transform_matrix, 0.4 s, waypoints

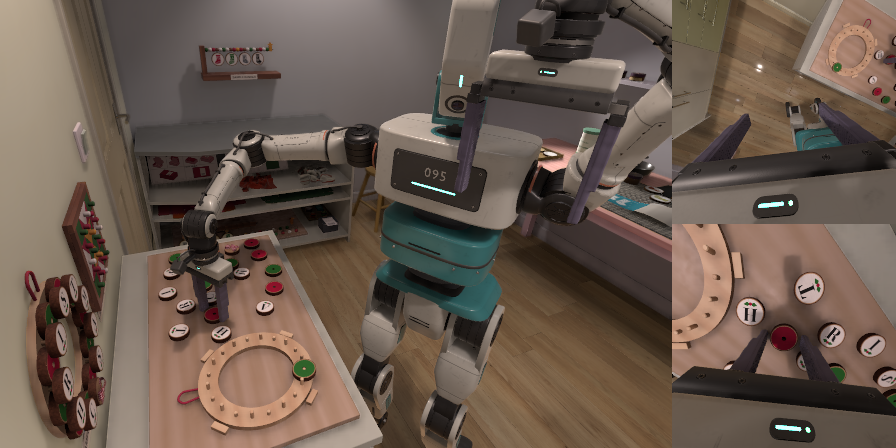R 440 -421 36, -1 0 -100, 7 -100 0, 61. L 395 195 536, 0 0 -100, 0 -100 0, 128. Base. Camera 905 262 745, -72 -49 -49, -57 82 4
right matrix: 0.997 0.075 -0.008 0.440 0.075 -0.997 -0.003 -0.421 -0.008 0.002 -1.000 0.036; gripper: 0.061
left matrix: 1.000 0.001 0.001 0.395 0.001 -1.000 -0.001 0.195 0.001 0.001 -1.000 0.536; gripper: 0.128
base: 0.000 0.000 0.000

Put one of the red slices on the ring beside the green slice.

right matrix: 0.997 0.075 -0.006 0.439 0.075 -0.997 -0.004 -0.420 -0.007 0.003 -1.000 0.028
left matrix: 1.000 0.001 0.000 0.395 0.001 -1.000 -0.001 0.195 0.000 0.001 -1.000 0.536
